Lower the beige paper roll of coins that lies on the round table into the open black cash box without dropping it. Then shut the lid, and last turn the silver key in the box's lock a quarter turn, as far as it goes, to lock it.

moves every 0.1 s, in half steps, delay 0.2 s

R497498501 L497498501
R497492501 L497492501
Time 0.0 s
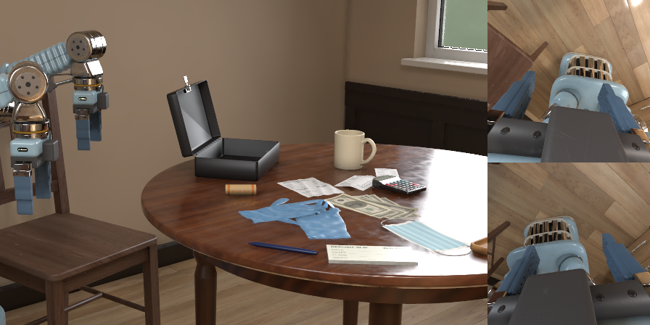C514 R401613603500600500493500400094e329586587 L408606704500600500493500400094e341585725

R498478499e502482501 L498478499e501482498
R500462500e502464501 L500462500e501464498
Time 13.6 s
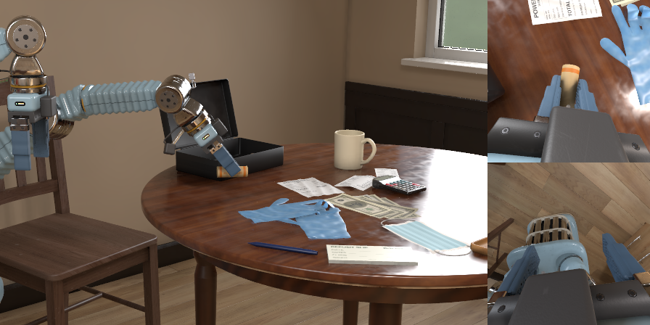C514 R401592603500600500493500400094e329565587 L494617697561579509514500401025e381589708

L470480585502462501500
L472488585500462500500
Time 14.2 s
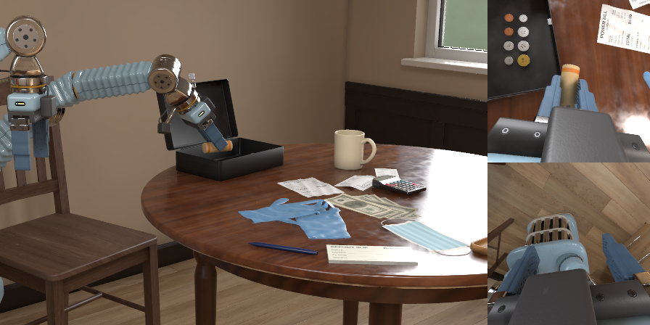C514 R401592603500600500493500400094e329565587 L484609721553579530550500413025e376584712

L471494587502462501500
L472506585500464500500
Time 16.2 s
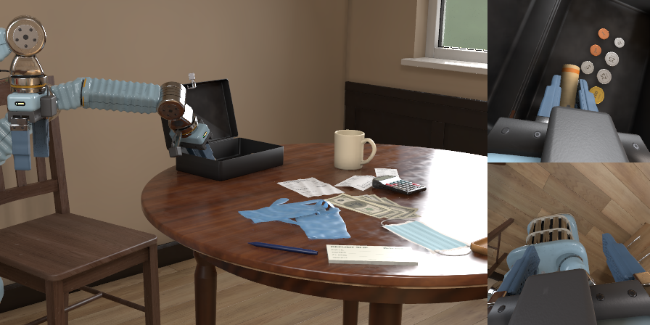C514 R401592603500600500493500400094e329565587 L475628754534579552584500446025e375583718

L497498501502500501511
hold
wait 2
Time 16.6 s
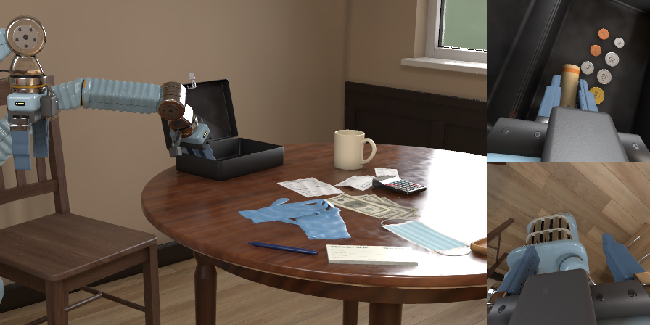C514 R401592603500600500493500400094e329565587 L475628754533579552584500446025e375583718

L498498499500500500500
hold
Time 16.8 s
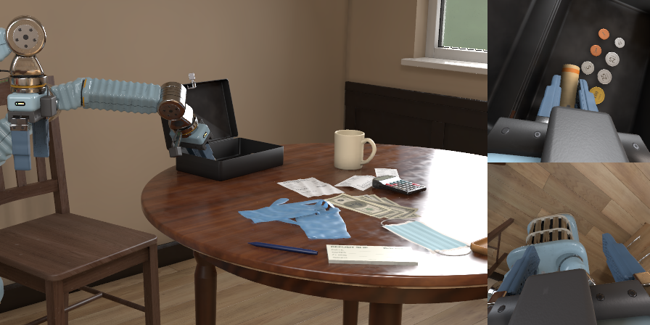C514 R401592603500600500493500400094e329565587 L475628754533579552584500446025e375583718

hold
hold
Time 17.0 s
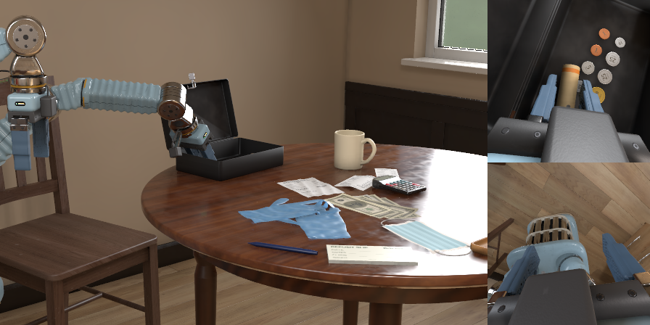C514 R401592603500600500493500400094e329565587 L475628754533579552584501446036e375583718

L497478498
L493448496501502498500
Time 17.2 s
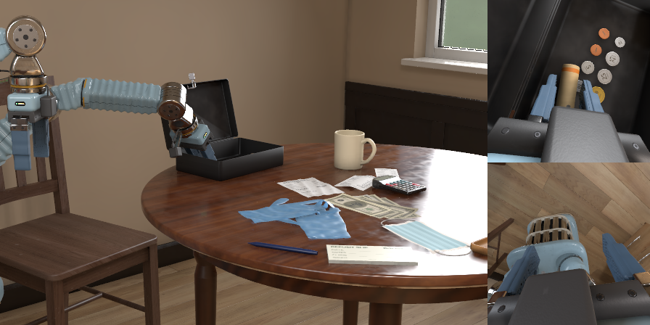C514 R401592603500600500493500400094e329565587 L475628754533579552584500446036e375583718

L487418487501504498505
L476400479502506497500
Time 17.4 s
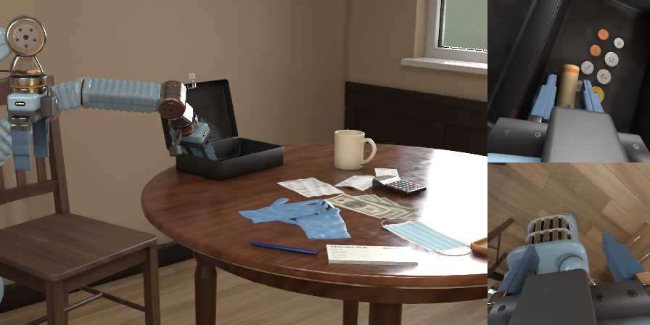C514 R401592603500600500493500400094e329565587 L474626753533579552584501446036e375583718

L460402466505508496508
L441416451506510494500
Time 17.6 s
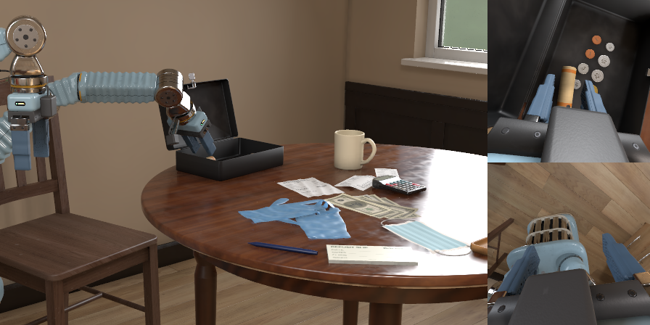C514 R401592603500600500493500400094e329565587 L473617752535578552583500445041e374582718

L426430446508512496507
L415438451508512496500
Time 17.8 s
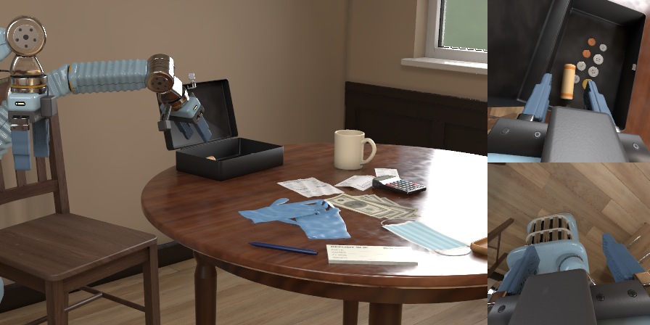C514 R401592603500600500493500400094e329565587 L469607748538576552581500442049e370578717

L411448482506510494504
L408460523505510496500
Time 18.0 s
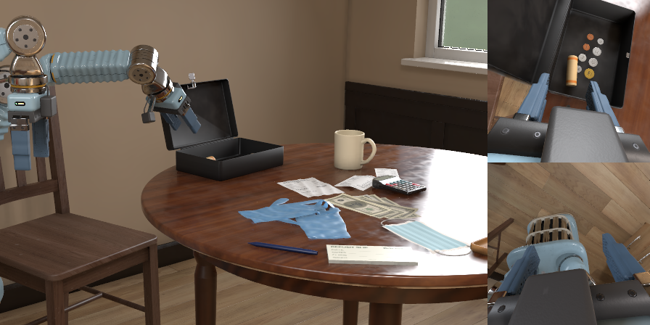C514 R401592603500600500493500400094e329565587 L461601743541574553579500438056e360572717

L415472552504508498500
L431480557503506499500
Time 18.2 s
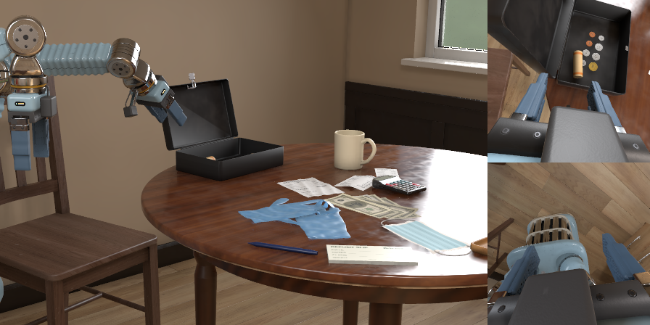C514 R401592603500600500493500400094e329565587 L452596741545572553576499435060e350567720

L453488545
L477494523
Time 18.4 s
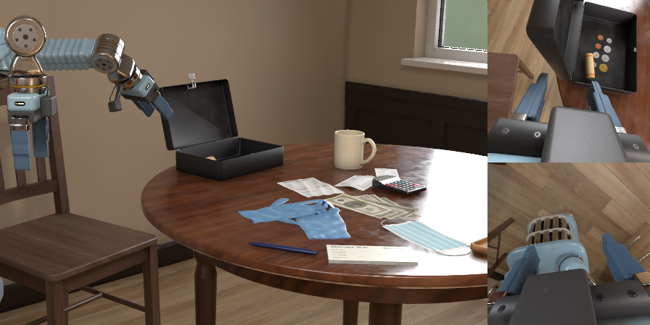C514 R401592603500600500493500400094e329565587 L444594747547571552574500433060e340565727

L494496506500500500500
hold
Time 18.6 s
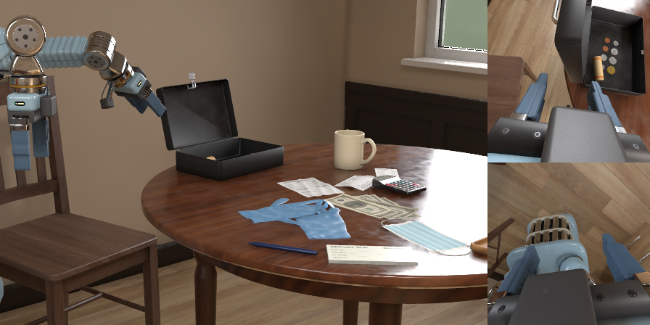C514 R401592603500600500493500400094e329565587 L440593751548571552574500432060e334565732

hold
L516496520
L536496533
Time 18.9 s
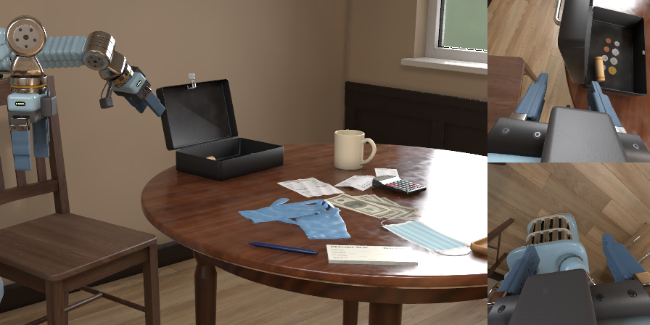C514 R401592603500600500493500400094e330565587 L440593751548571552574500432060e334565733

L554498519
L564498487
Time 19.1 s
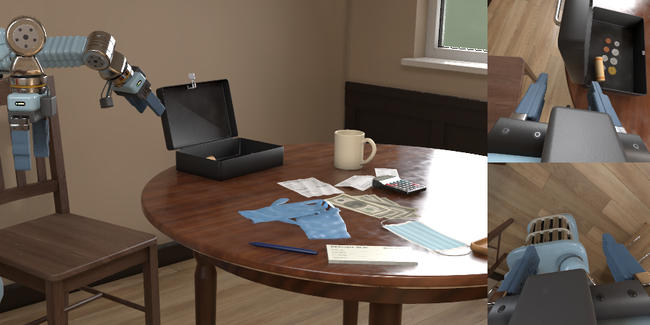C514 R401592603500600500493500400094e329565587 L441593752548571552573500432060e334565732

L565500457505494496500
L565508442509486494500
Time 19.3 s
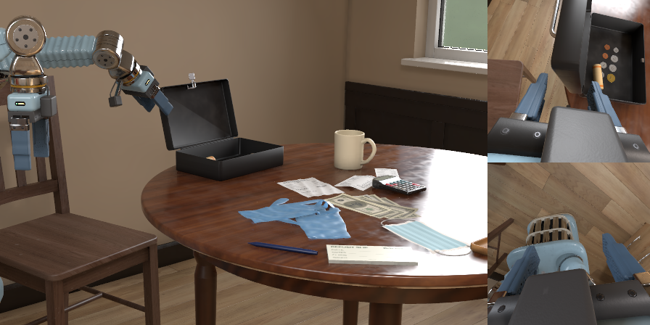C514 R401592603500600500493500400094e329565587 L446593756548571552574500432060e340565730

L559520433511476491500
L550524435512470489500
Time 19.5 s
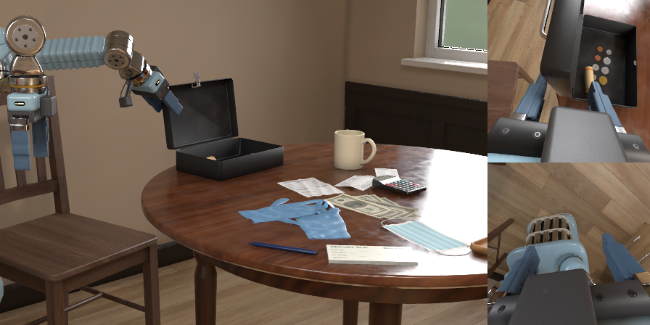C514 R401592603500600500493500400094e329565587 L453593752547570554575500434060e347567725

L541530438514468490500
L534536446513468492500
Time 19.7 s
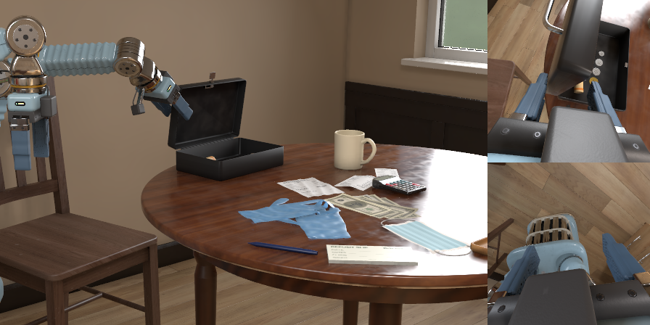C514 R401592603500600500493500400094e329565587 L459595746544567560580501440060e354569718

L531546451509474494500
L529552457505484496500
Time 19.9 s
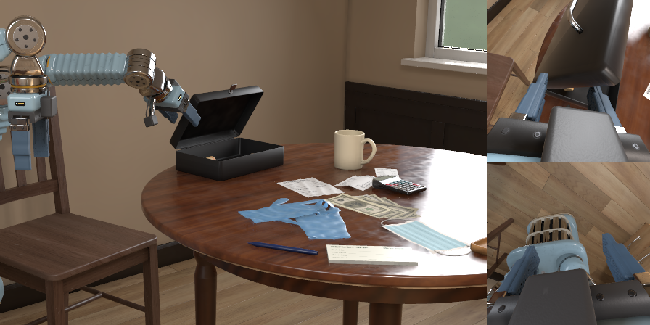C514 R401592603500600500493500400094e329565587 L464598739539563567586500449060e362573710

L521550468
L514544478501498498500
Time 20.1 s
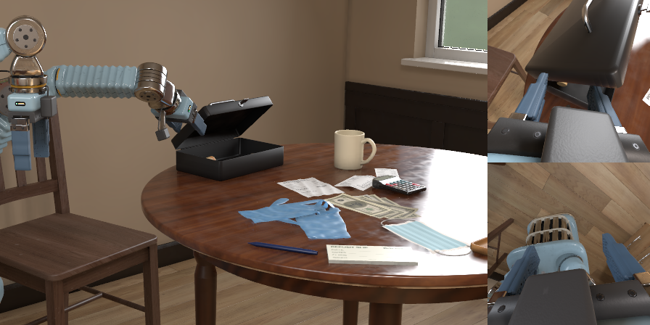C514 R401592603500600500493500400094e329565587 L467603734534560573591500458060e369577703

L508538484
L506538484
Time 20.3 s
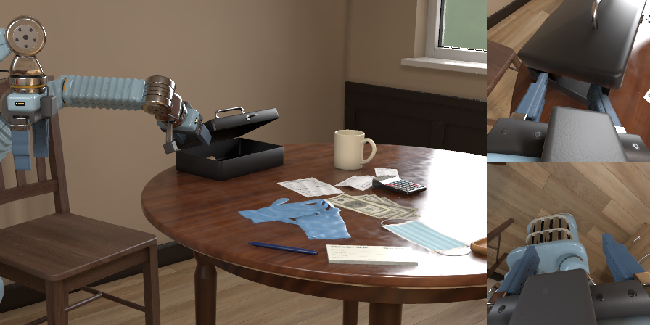C514 R401592603500600500493500400094e329565587 L470609730531559575592500461060e372581700

L501530488500500500500
L494522491
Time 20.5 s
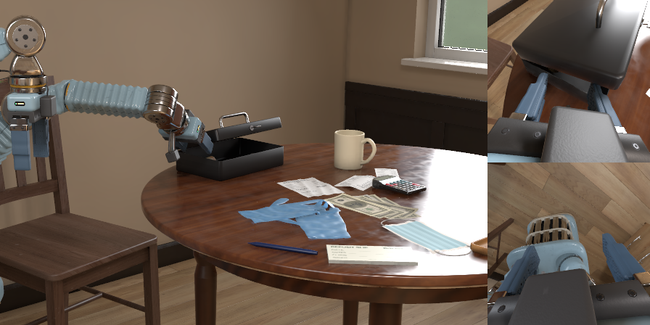C514 R401592603500600500493500400094e329565587 L471613728531559575592500461060e373582698

L493514493
L490512493
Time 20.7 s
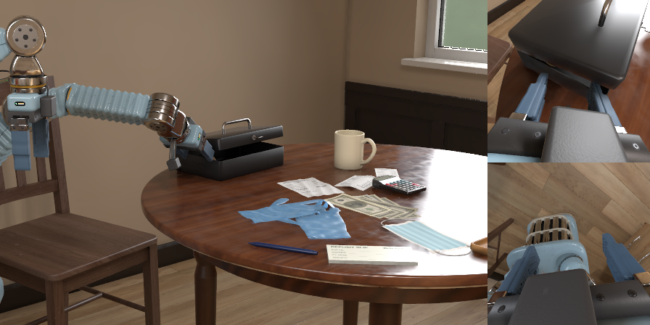C514 R401592603500600500493500400094e329565587 L471617727531559575592500461060e374583697

L490510493
L488508492
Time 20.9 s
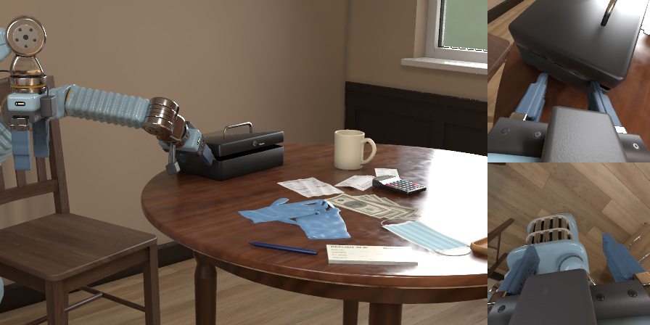C514 R401592603500600500493500400094e329565587 L471619726531559575592500461060e373582697

hold
hold
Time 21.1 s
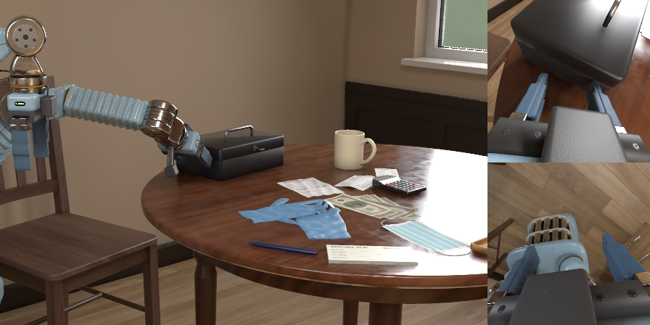C514 R401592603500600500493500400094e329565587 L470620726531559575592500461060e373582697

L498498499
hold
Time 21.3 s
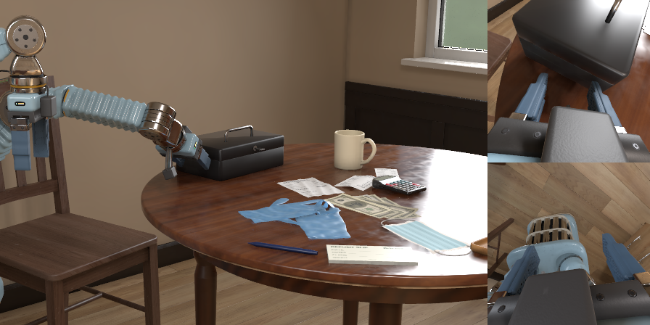C514 R401592603500600500493500400094e329565587 L469621725531558575592500461060e372581697

hold
L494484491497498491500
L492472480493496478505
L499462473489494469500
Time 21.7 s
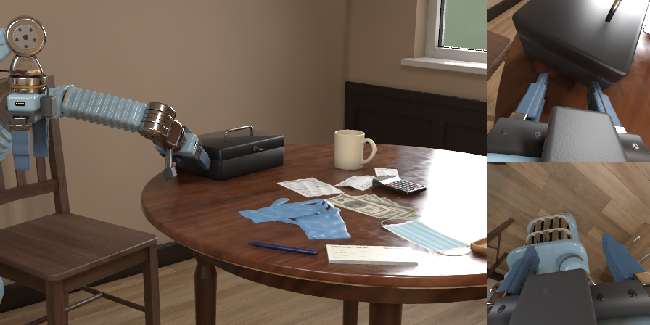C514 R401592603500600500493500400094e329565587 L469621725531559575592500461060e372581697

L512460474488494463509e487490501
L523460477487494462500
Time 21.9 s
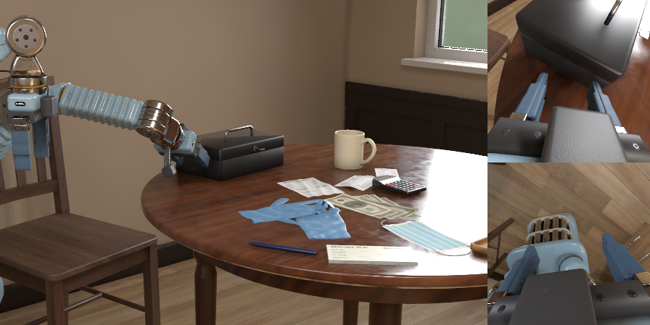C514 R401592603500600500493500400094e329565587 L468619723534558574592493463061e370579696

L526460476487494462503
L527458474488492461500
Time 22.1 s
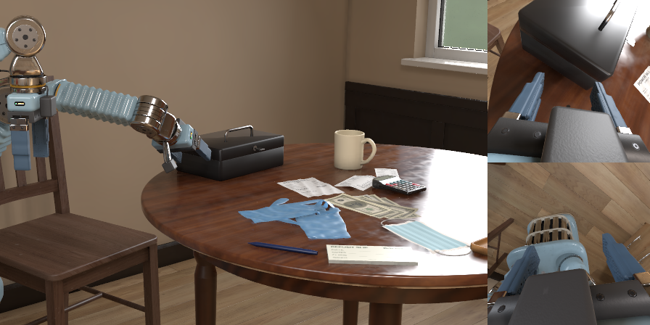C514 R401592603500600500493500400094e329565587 L470615720540556572592480465070e368578696

L527460477488492461500
L531464482488494461500
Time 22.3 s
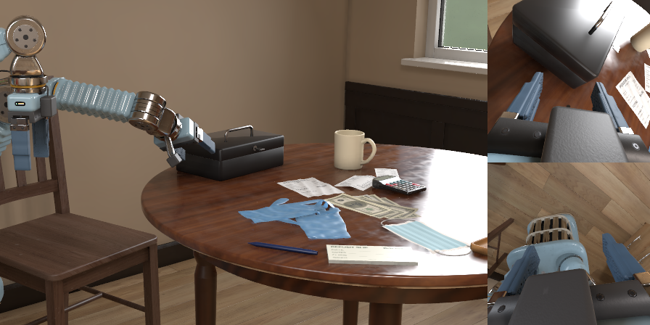C514 R401592603500600500493500400094e329565587 L472611718545554571589467469073e368578696

L535468487488494461505
L540470493488494461500
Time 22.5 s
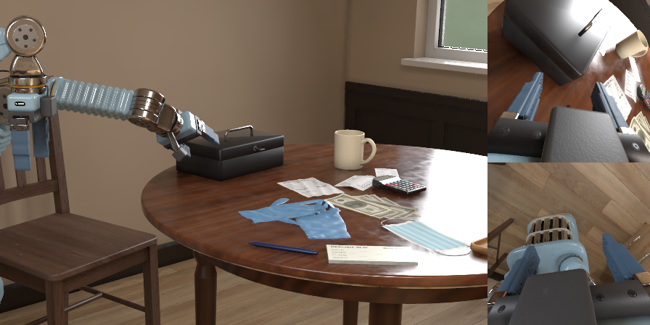C514 R401592603500600500493500400094e329565587 L475608715550551570584453473073e368578694

L546474499488494461500
L550478507488494461500
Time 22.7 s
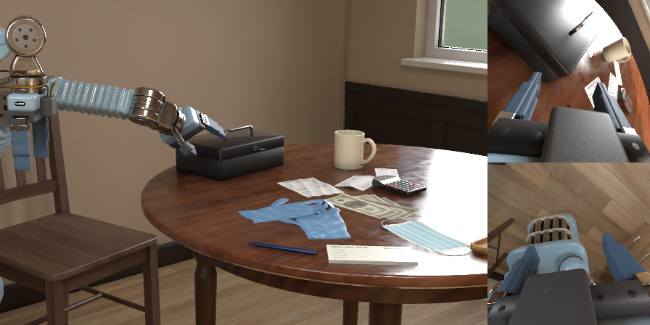C514 R401592603500600500493500400094e329565587 L479605714556547569578441477078e368579693

L554484512488494461500
L555486518488494461500
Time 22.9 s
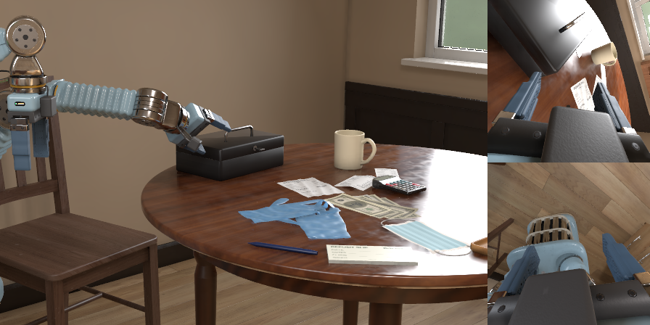C514 R401592603500600500493500400094e329565587 L483602713560542568569430482078e370581692

L555488522488494461500
L550490529488494461500
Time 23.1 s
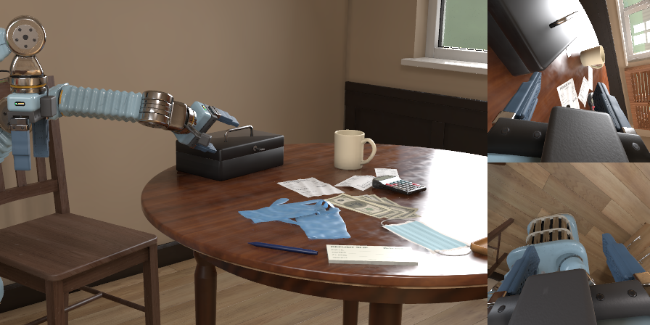C514 R401592603500600500493500400094e329565587 L489601714564537568560421487078e373584691

L546494535488494461500
L541496544488494461500
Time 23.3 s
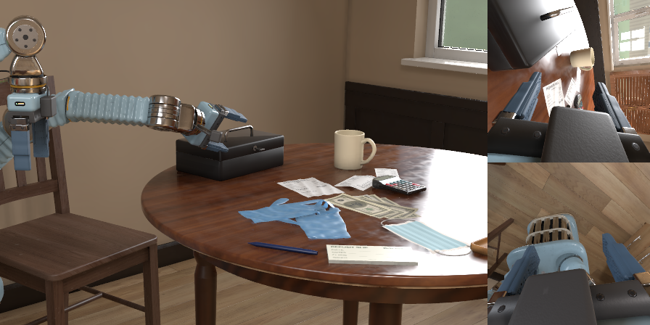C514 R401592603500600500493500400094e329565587 L495600716566531568549413492078e377588690

L537500549488494461500
L528504548491496467500
